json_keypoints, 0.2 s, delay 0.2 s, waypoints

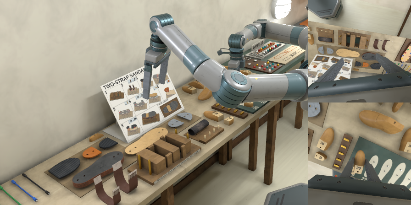R 482 -150 88, 0 0 -100, -3 -100 0, 41. L 623 501 364, 20 0 -98, 0 100 0, 128. Base. Camera -21 1701 1001, 42 -78 -46, -89 -44 -8
{"right": {"points": [481.8, -150.0, 208.3, 483.0, -119.9, 88.2, 481.5, -181.0, 88.4]}, "left": {"points": [599.1, 501.1, 482.0, 623.1, 574.7, 364.2, 623.1, 426.7, 364.7]}, "base": [0.0, 0.0, 0.000]}

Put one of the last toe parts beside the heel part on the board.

{"right": {"points": [471.7, -152.7, 152.1, 478.0, -128.5, 32.0, 465.7, -178.1, 32.2]}, "left": {"points": [600.9, 500.4, 482.4, 623.3, 574.7, 364.7, 623.0, 426.7, 364.3]}}
